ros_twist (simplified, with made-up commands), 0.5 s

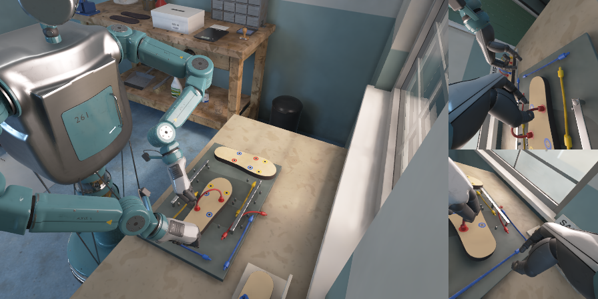R 571 -149 97, -9 18 -98, 92 40 -1, 13, tips 15 27 124, 15 67 126, 6 44 75. L 504 -8 103, 30 30 -91, -66 75 3, 10, tips 15 -29 124, 15 -64 125, 7 -44 73. Base. Camera 841 -498 817, -32 68 -65, 89 45 3

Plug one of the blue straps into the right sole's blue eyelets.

right_twist: {linear: {x: 0.191, y: 0.042, z: -0.016}, angular: {x: -0.35, y: -0.07, z: -0.72}}
right_gripper: {position: 0.013}
right_thumb: {thumb_x: 0.000, thumb_y: 0.000, thumb_z: 0.000}
right_index: {index_x: 0.000, index_y: 0.000, index_z: 0.000}
right_middle: {middle_x: 0.000, middle_y: 0.000, middle_z: 0.000}
left_twist: {linear: {x: -0.080, y: 0.016, z: 0.029}, angular: {x: 0.13, y: -0.30, z: -0.72}}
left_gripper: {position: 0.009}
left_thumb: {thumb_x: 0.000, thumb_y: 0.000, thumb_z: 0.000}
left_index: {index_x: 0.000, index_y: 0.000, index_z: 0.000}
left_middle: {middle_x: 0.000, middle_y: 0.000, middle_z: 0.000}
cmd_vel: {linear: {x: 0.000, y: 0.000}, angular: {z: 0.000}}
